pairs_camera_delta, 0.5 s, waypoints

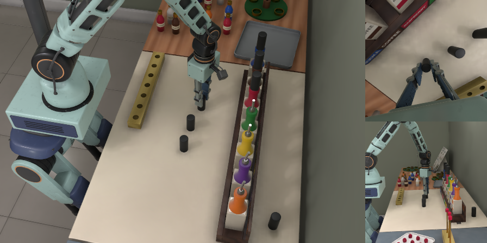R 65 -80 1446, 0 63 78, -56 64 -52, 26. Base. Camera 1903, 0 -63 -77

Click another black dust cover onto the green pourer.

position x=+11 y=-24 z=-53 rotation rx=+0.2 ry=-0.2 rz=+0.2 grip=-26 | base forward=+0 left=+0 turn_left=+0.0
